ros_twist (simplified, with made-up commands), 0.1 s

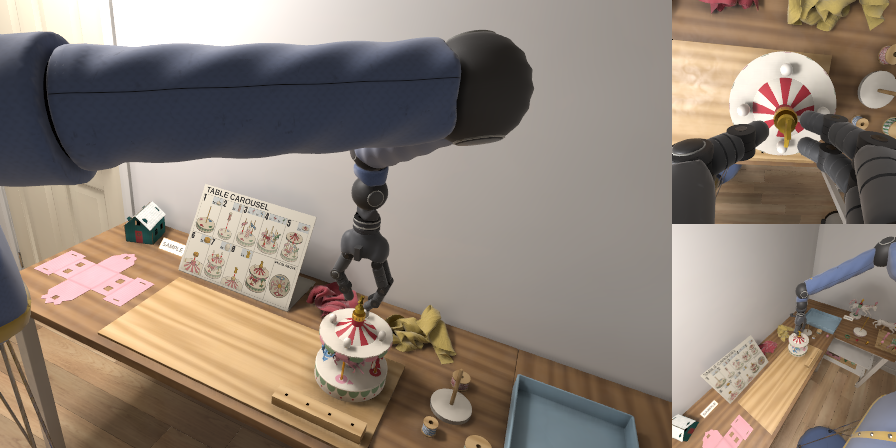R 769 -320 1014, 2 -4 -100, 29 -96 5, 30, tips 0 -27 177, 15 26 178, -15 26 178. Base. Camera 16 -803 1645, 71 54 -45, 64 -76 10

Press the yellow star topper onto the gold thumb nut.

twist: {linear: {x: 0.002, y: -0.019, z: 0.069}, angular: {x: 0.11, y: 0.08, z: -0.13}}
gripper: {position: 0.030}
thumb: {thumb_x: 0.000, thumb_y: 0.000, thumb_z: 0.000}
index: {index_x: 0.000, index_y: 0.000, index_z: 0.000}
middle: {middle_x: 0.000, middle_y: 0.000, middle_z: 0.000}
cmd_vel: {linear: {x: 0.000, y: 0.000}, angular: {z: 0.00}}
